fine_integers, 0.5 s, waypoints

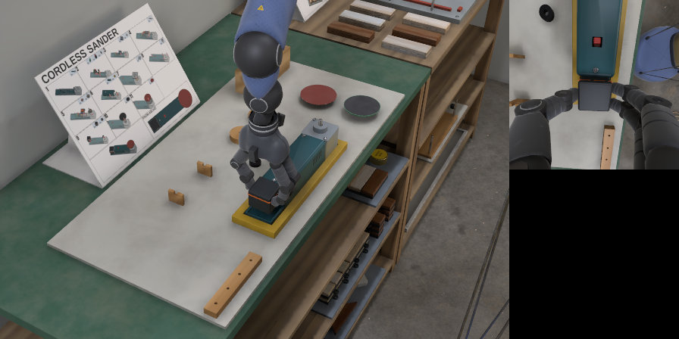R 659 -49 97, 0 -10 -100, -94 34 -4, 49, tips 0 -36 176, 15 36 178, -15 36 178. Base. Camera 438 1167 1158, 15 -76 -63, -98 -19 0
65909,-4877,9659,17749,-25243,1245,4921,0,-3557,17608,1517,3608,17782,-1517,3620,17772,0,0,0

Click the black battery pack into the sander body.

65866,-4792,8839,17708,-25212,1350,3478,0,-13,16226,1517,708,16885,-1517,723,16877,-4,0,-1
